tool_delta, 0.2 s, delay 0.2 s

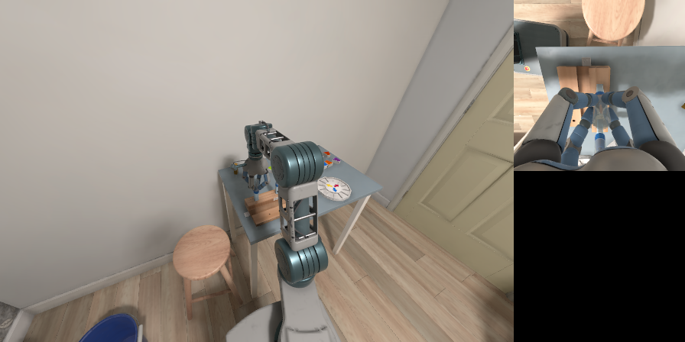R -5 536 594, 0 100 0, 36 0 93, 18, tips 0 -15 156, 18 0 156, 0 22 157, -19 0 156. Base. Camera 671, 0 60 80, 100 0 0

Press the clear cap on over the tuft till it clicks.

R500500501500500500516t500486500i513500500m500513500r487500500
